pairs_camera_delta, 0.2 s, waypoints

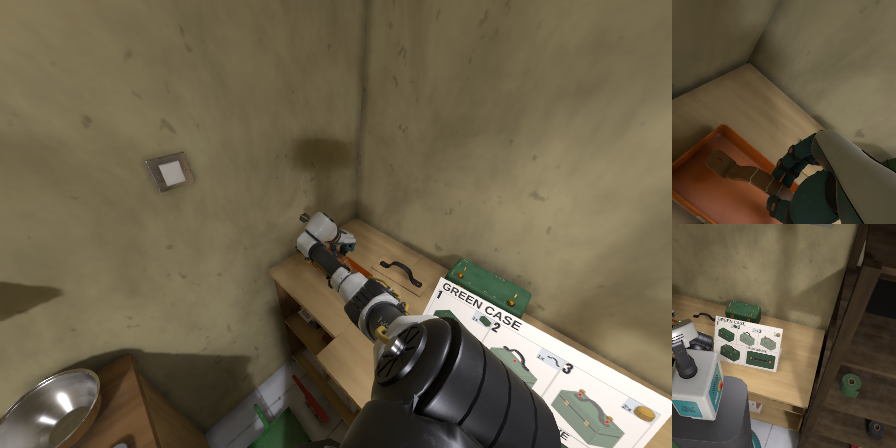R 16 111 938, 0 80 60, 68 -44 59, 15, tips 16 30 124, 24 60 126, 7 59 125, -10 43 56, -22 42 51. Base. Head -54 37. Camera 1568, 0 -80 -60

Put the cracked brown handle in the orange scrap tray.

position x=+0 y=+0 z=+0 grip=-14 thumb thumb_x=+1 thumb_y=+20 thumb_z=-7 index index_x=-2 index_y=-8 index_z=-2 middle middle_x=-1 middle_y=-11 middle_z=-5 ring ring_x=+0 ring_y=-1 ring_z=+0 little little_x=+1 little_y=-1 little_z=+0 | base forward=+0 left=+0 turn_left=+0.0
